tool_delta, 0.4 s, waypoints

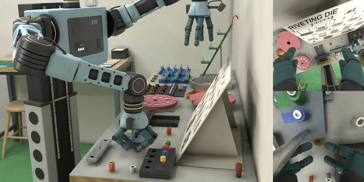R -20 472 1047, 0 100 0, 95 0 -32, 24, tips 19 -20 109, 19 20 109, -19 20 109, -19 -20 109. L 218 153 1262, 0 100 0, -54 0 -84, 112, tips 19 66 131, 19 -66 131, -19 -66 131, -19 66 131. Base. Camera 1302, -1 25 97, 100 4 0

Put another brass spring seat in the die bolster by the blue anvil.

R500500514500500500499t500500500i500500500m500501500r500500500 L500499500500500500500 B500501499
